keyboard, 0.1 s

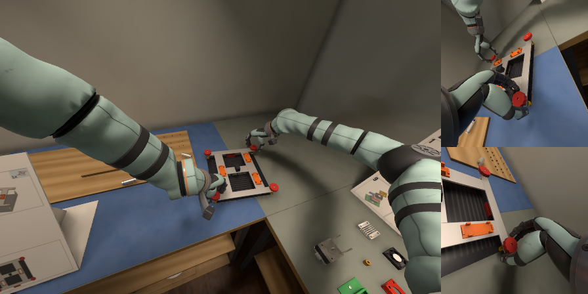R 170 435 496, 2 100 -1, -70 2 72, 39, tips 12 14 105, 20 65 105, 5 65 106. L 2 432 251, 1 100 -1, -64 0 -77, 39, tips 12 -14 104, 20 -65 105, 5 -65 105. Base. Head -12 30. Camera 483, 3 66 75, 100 -4 0

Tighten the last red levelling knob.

R> w1 q12 L> r1 q13
